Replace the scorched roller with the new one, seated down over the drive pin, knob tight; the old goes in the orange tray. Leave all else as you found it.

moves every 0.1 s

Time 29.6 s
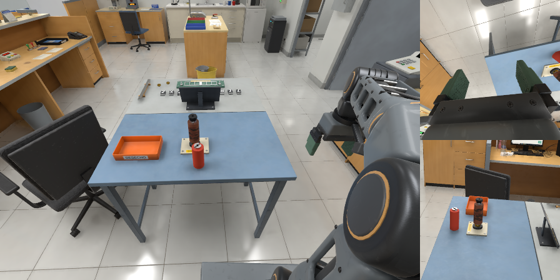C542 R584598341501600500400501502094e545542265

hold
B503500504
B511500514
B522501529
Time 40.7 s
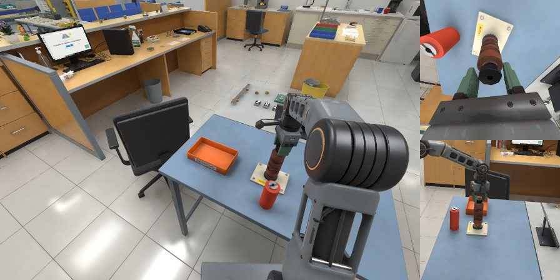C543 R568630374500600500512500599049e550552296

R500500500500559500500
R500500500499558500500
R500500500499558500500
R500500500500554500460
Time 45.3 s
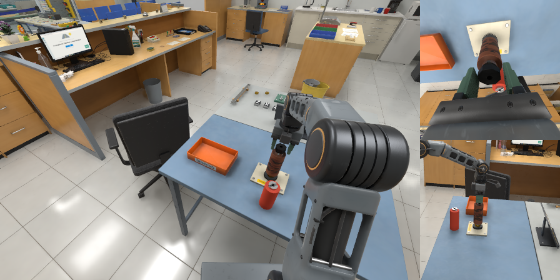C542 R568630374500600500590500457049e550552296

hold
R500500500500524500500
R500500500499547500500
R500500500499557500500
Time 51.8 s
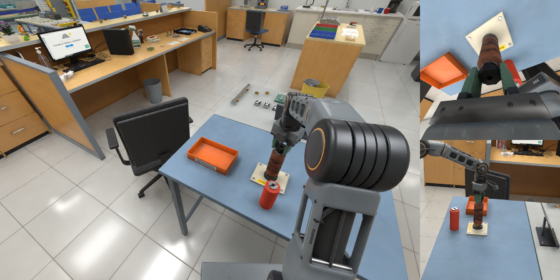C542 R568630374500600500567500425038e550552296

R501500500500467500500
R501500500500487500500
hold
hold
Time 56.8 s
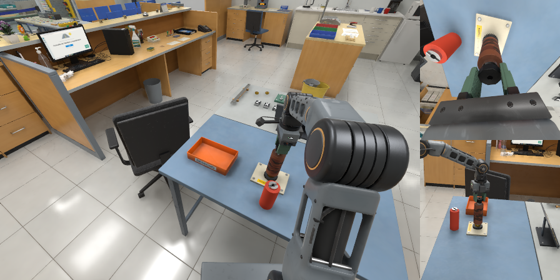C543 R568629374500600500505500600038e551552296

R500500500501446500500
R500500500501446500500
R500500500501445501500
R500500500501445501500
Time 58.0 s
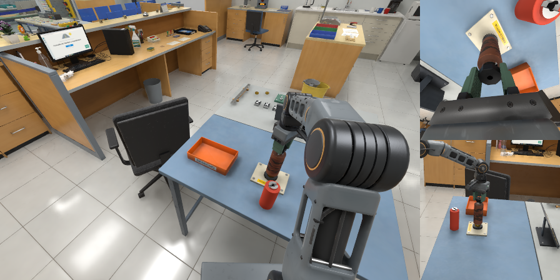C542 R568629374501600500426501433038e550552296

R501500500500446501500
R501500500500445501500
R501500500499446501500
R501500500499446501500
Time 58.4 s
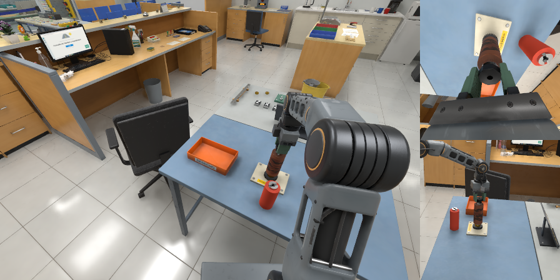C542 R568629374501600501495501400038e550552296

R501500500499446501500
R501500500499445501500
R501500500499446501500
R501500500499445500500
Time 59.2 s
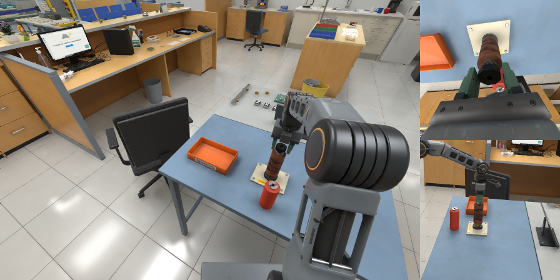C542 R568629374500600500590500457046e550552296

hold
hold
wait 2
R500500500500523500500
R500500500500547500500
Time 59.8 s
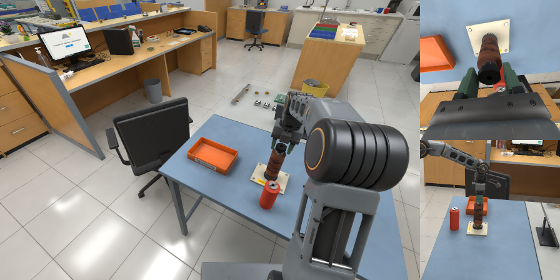C542 R568629374500600500585500447049e550552296

R500500500500558500500
R500500500500558500500
R500500500500557500500
R500499500499558500500
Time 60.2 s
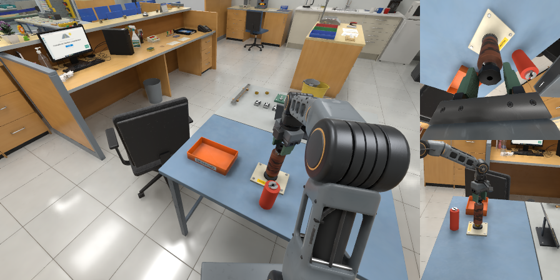C542 R568629374500600500528500404049e550552296

R500499500499558500500
R500500500499558500500
R500501500500558499500
R500500500500558499500
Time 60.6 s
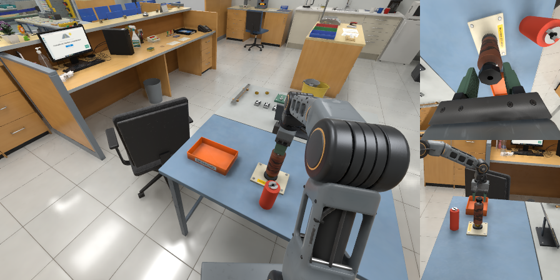C542 R568629374500600500439500421049e550552296

R500500500500558500500
R500500500500558501500
R500500500500558500500
R500500500499558500500
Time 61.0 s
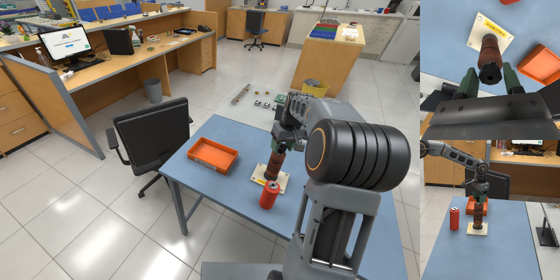C543 R568629374500600501400500493049e550552295

R500500500499557500500
R500500500500558500500
R500500500500558500500
R500500500500559500500
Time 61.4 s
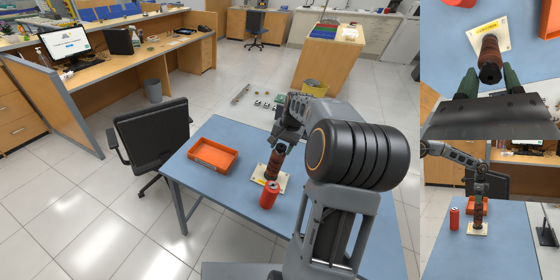C543 R568629374500600500421500561049e550552295

R500500501499558500500
R500500500500558500500
R500500500500558500500
R500499499500558500500
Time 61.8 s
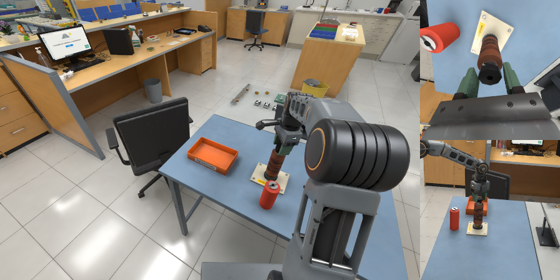C543 R568629374500600500492500600049e550552295

R500500500499558500500
R500500500499557500500
R500500500500557500500
R500500500500555500460
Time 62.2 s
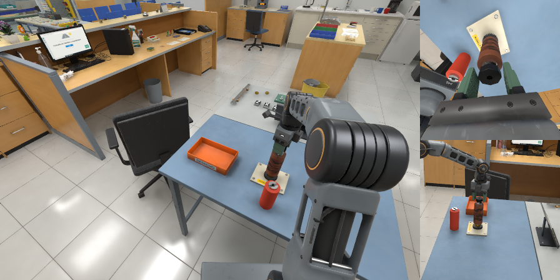C543 R568629374500600500575500566049e550552296

R500500500500539500460
R500500500500520500460
hold
R500500500500502499460
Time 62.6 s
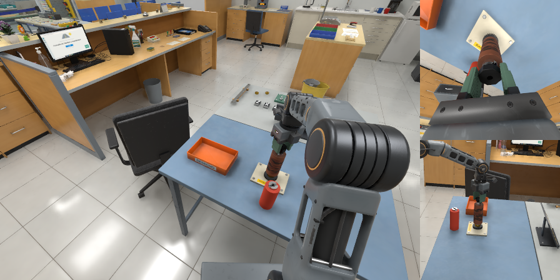C543 R568629374500600500594500533038e550552296

hold
hold
R501500500500499500500
hold
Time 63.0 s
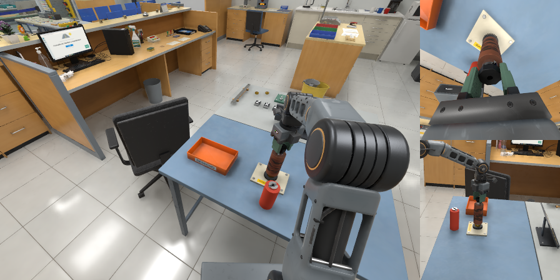C542 R568629374500600500594500533038e551552296

hold
R501499500500477500500
R500498500500455500500
R500498500500444500500
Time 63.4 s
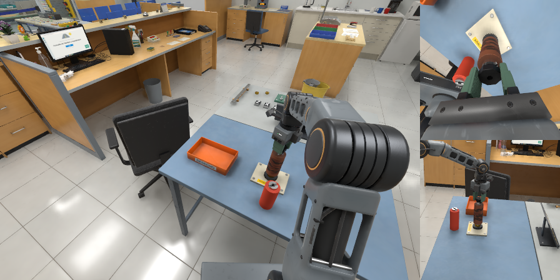C543 R568629374500600500573500568038e550552296

R500497500501443500500
R500497500501444500500
R500497500501443500500
R500496500501443500500
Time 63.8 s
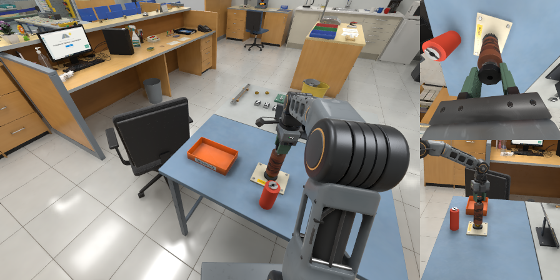C543 R568629374501600500500500600038e550552295

R500496500501443501500
R500496500501443501500
R500496500501443501500
R500496500501443501500
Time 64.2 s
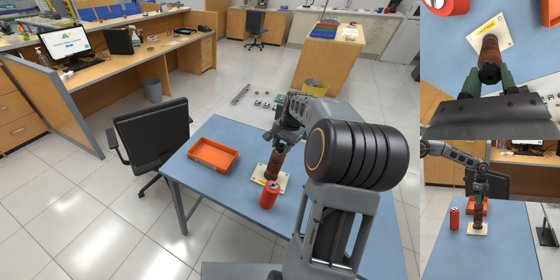C543 R568629374501600500427501568038e550552295

R500496500501444501500
R500496500501444501500
R500496500500444501500
R500496500500443501500
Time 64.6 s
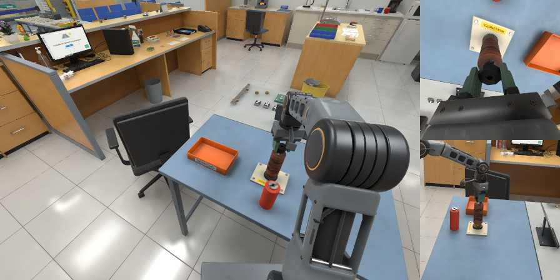C543 R568629374501600500400501504038e550552295

R501496500500443501500
R501496500500443501500
R501496500500443501500
R501496500500444501500
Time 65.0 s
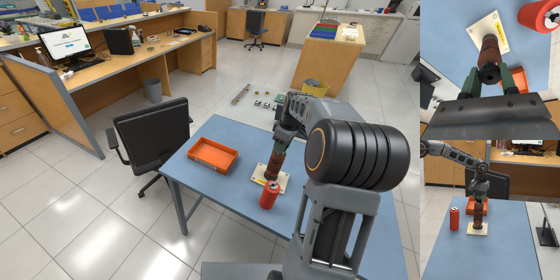C543 R568629374501600500437501423038e550552295

R501496500500443501500
R501496500500443501500
R501496500500443501500
R501496500500444501500
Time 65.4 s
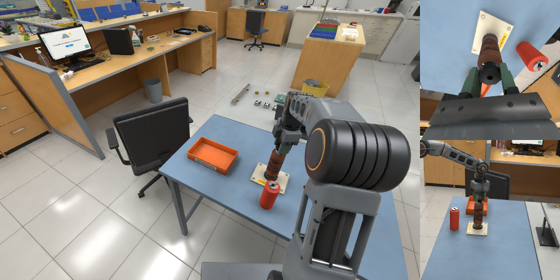C543 R568629374500600500513500401038e550552295

R501496500500443500500
R501496500500443500500
R501496500500447500500
R501496500500467500500
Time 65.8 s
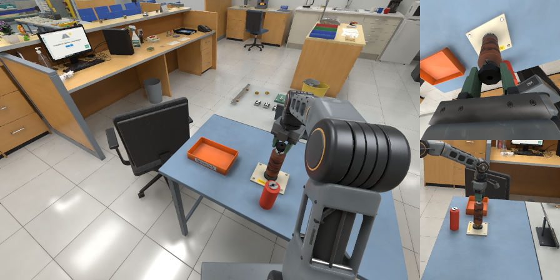C542 R568628374500600500578500437038e550552295

R500500500500486500500
R500502500
hold
R500501500
R501493500499501500500
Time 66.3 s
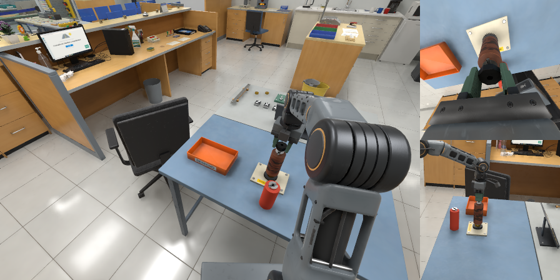C542 R568628374500600500581500442038e550552295

R502484499500502500500
R509481499
R518483498500501500500
R528490498499501500500
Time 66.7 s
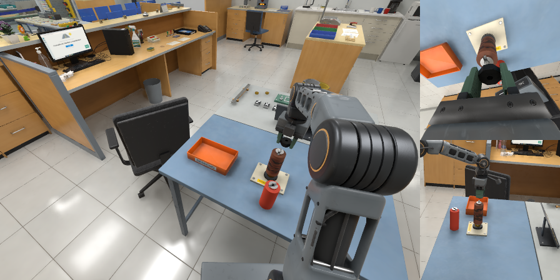C542 R572621374500600500580500440038e551551294

R536496498500502500500
R544500498
R550503497500501500500
R552509497500501500500
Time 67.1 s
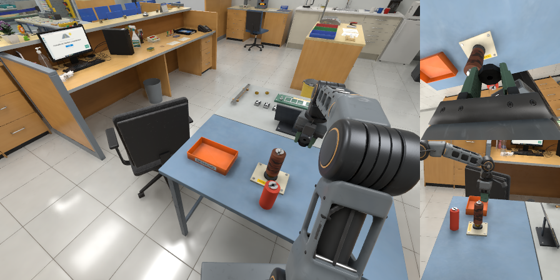C542 R589620373500600500579500439038e558554296

R548519497500502500500
R536534498
R522545499500501499500
R510552500500501499500
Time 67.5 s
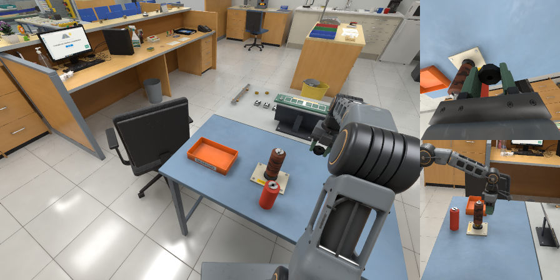C542 R605633372499600500578500437038e566559301

R503553500500502499500
R500554500500502500500
R499554500
R500549500500501500500
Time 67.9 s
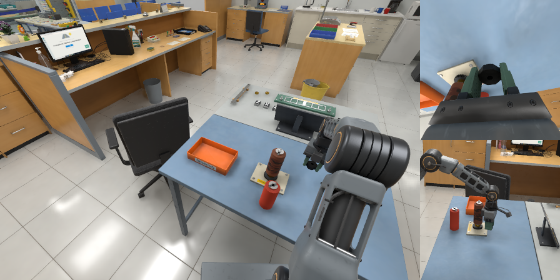C543 R605656372500600499576500435038e569566307

R500542500500502500500
R500535500
R500529501501501500500
R500521500501501499500
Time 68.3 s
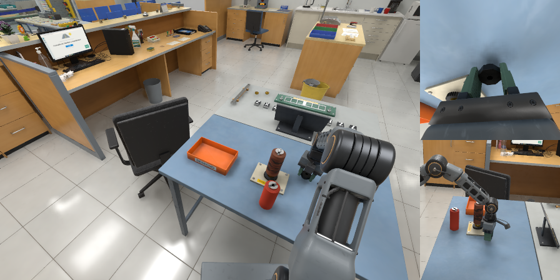C543 R605671372499600500575500434038e572572312

R500514500500502499522
R499507500500501500500
hold
hold
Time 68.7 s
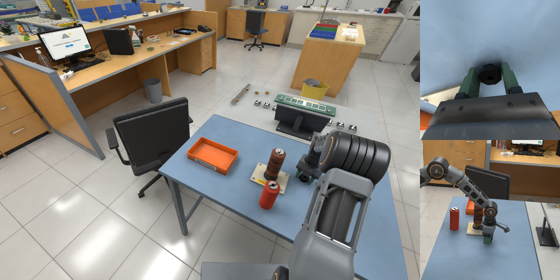C543 R605675372500600500574500433050e573574313

hold
hold
hold
hold
R500488500500500500520
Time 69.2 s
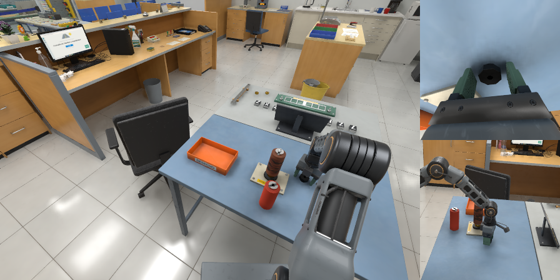C542 R605675372500600500574500433060e573574313

R500475500
R500461500
R500454500
R500448500
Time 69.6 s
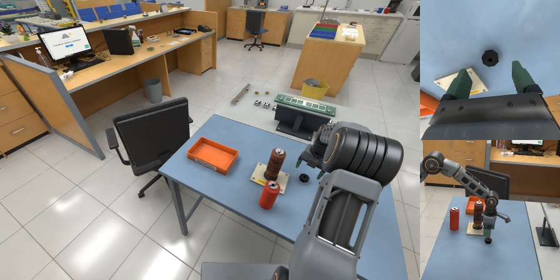C543 R605658372500600500574500433080e570567308

R500445499
R499445499
R497446500
R489449500
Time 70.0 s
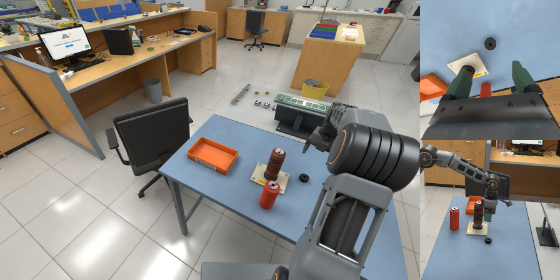C542 R604635372500600500574500433080e566560302

R478454501
R463466502
R453480503
R448492504
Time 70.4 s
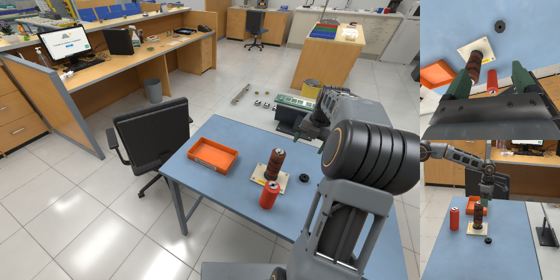C542 R591623373500600500574500433080e559554297

R449498503
R455504503
R462510503
R474521502
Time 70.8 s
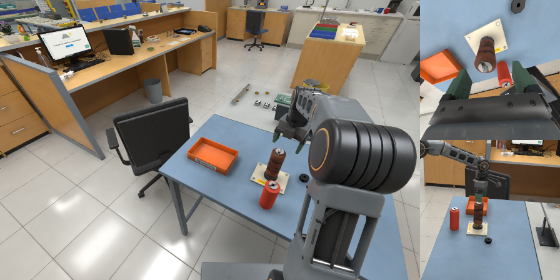C542 R571625374500600500574500433080e552552295

R484531501
R493534500
R498530501
R501523500
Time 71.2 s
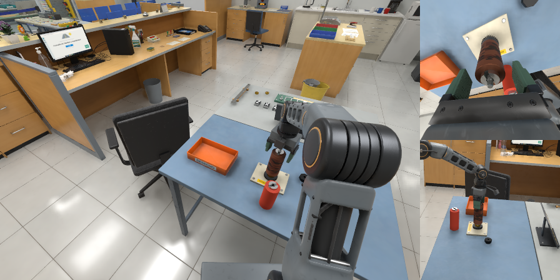C542 R568638374500600500574500433080e551554298

R501516500
R500508500
R500503500
hold
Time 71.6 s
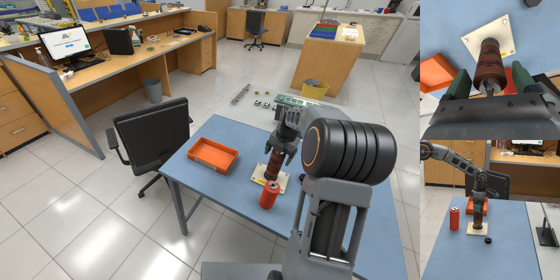C543 R568642374500600500574500433080e551555300

R500500500500500500460
R500499500500500500460
R500500500500500500460
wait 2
R500500500500500500460
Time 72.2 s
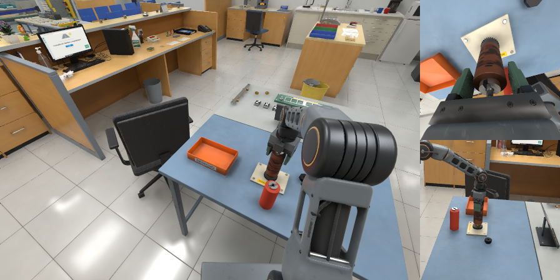C543 R568642374500600500574500433061e551555300

R500499500500500500460
R500499500500500500460
R500499500500500500490
R500499500500500500490
R500499500500500500490
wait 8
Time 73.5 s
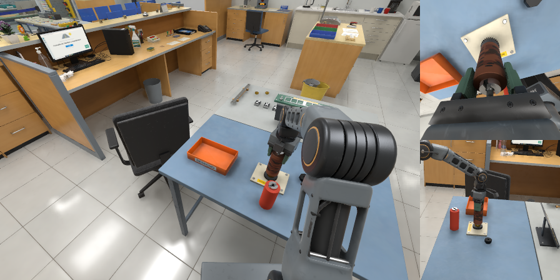C543 R568642374500600500574500433053e551555300

R501490500
R501481500
R500468500
R500459500
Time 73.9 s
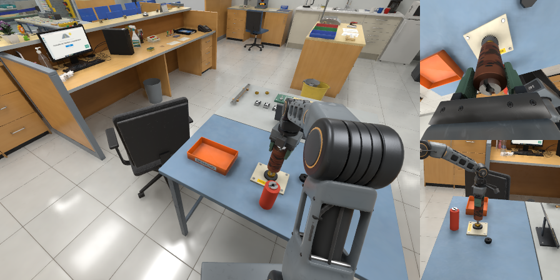C543 R568633374500600500574500433053e551553297

R500450499
R500447499
R500447499
R500450500
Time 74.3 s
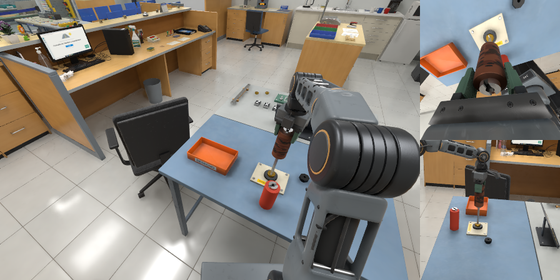C543 R568611374500600500574500433053e550550292

R500457500
R500464500
R500478499
hold
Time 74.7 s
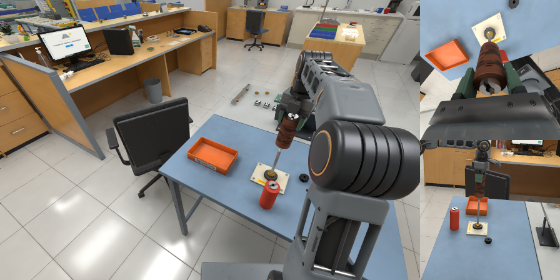C542 R568599374500600500574500433053e549550291

hold
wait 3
R500500500
hold
R500500500
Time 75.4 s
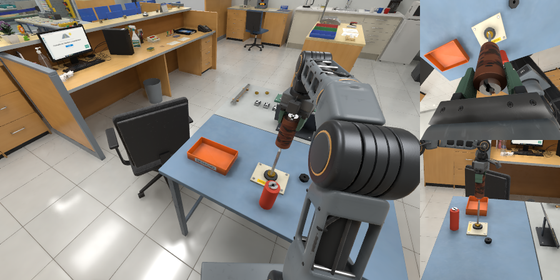C543 R568599374500600500574500433053e549550291

hold
hold
hold
R489499504
R477500509
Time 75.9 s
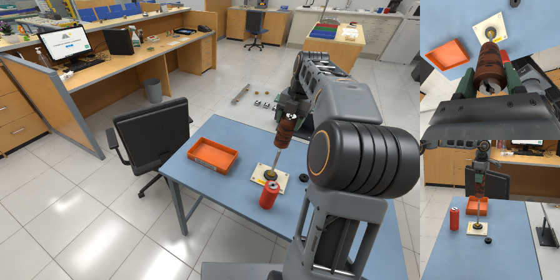C542 R567600375500600500574500433053e549550292

R465504514
R460508516
R457515518
R456522518
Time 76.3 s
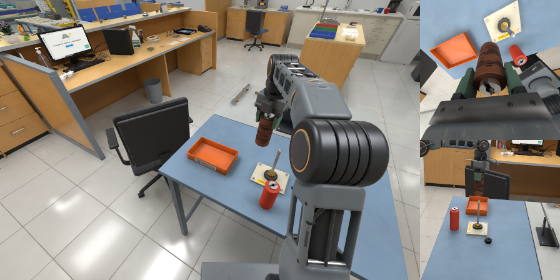C543 R548605382500600500574500433053e545552297

R457527517
R459529516
R459530517
R460530517
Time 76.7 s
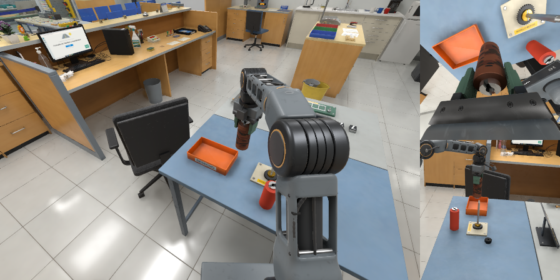C543 R531617389500600500574500433053e539557304

R460529516
R462528515
R467526513
R473523511
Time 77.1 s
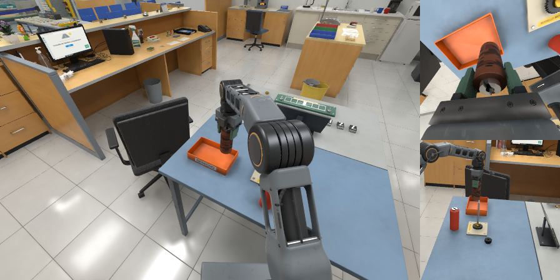C543 R516629395500600500574500433053e532564312

R479519509
R484515507
R491509503
R497502501
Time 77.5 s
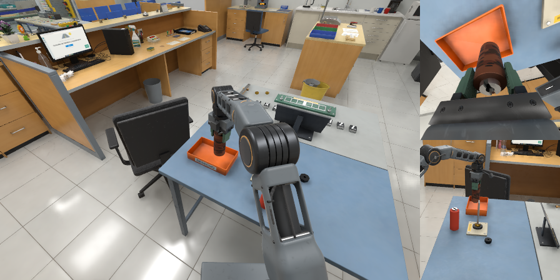C543 R510635397500600500574500433053e529569316

hold
hold
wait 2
R501498499
hold
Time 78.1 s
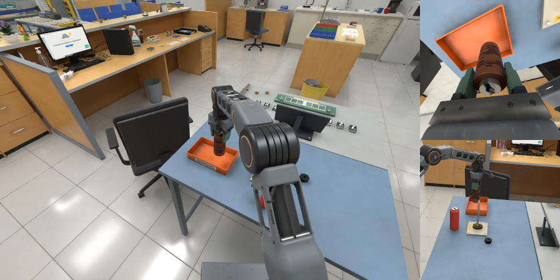C543 R510635397500600500574500433053e529569316

hold
hold
R501511502
R501524504
R501532505
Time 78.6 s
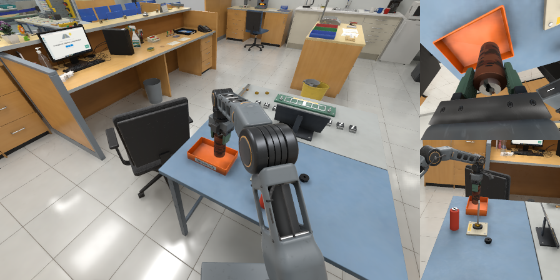C543 R510640398500600500574500433053e529571317

R501529505
R501523503
R501517502500500500527
R501508501
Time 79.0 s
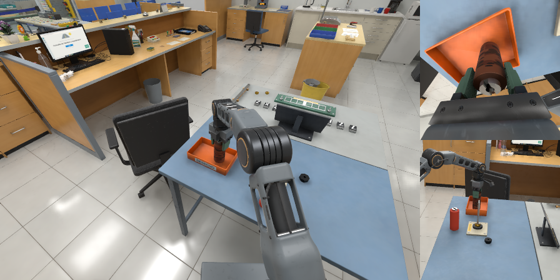C543 R511650400500600500574500433053e528575320

hold
hold
R500500500
hold
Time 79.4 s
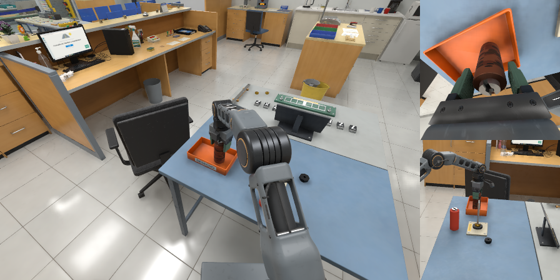C543 R511651400500600500574500433065e528575321

hold
hold
hold
hold
hold
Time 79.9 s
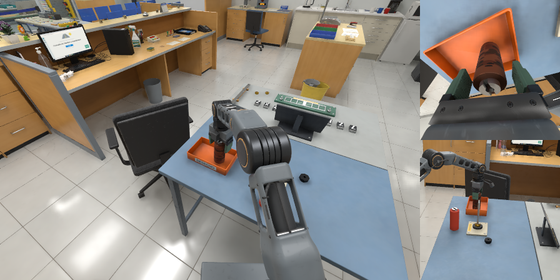C543 R511651400500600500574500433080e528575321

hold
R500488500
R500476500
R501466499500503500500
